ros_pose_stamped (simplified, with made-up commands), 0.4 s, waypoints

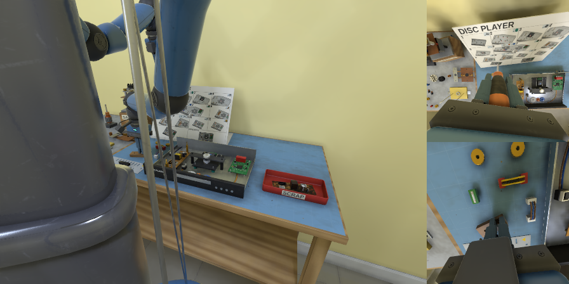R 491 -34 26, 0 0 -100, -59 -81 0, 8. L 612 -160 359, 20 -14 -97, -75 -66 -6, 29. Base. Camera -338 -132 436, 87 -24 -43, -26 -96 1
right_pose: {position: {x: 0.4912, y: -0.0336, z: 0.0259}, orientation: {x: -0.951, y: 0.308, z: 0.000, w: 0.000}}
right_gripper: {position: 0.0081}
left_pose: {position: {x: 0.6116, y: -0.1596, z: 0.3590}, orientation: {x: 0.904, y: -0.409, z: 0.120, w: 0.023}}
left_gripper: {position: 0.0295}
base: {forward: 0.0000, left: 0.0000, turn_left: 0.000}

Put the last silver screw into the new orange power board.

right_pose: {position: {x: 0.4902, y: -0.0372, z: 0.0501}, orientation: {x: -0.951, y: 0.308, z: 0.001, w: 0.000}}
right_gripper: {position: 0.0070}
left_pose: {position: {x: 0.6119, y: -0.1595, z: 0.3592}, orientation: {x: 0.904, y: -0.409, z: 0.120, w: 0.024}}
left_gripper: {position: 0.0001}
base: {forward: 0.0000, left: 0.0001, turn_left: 0.000}
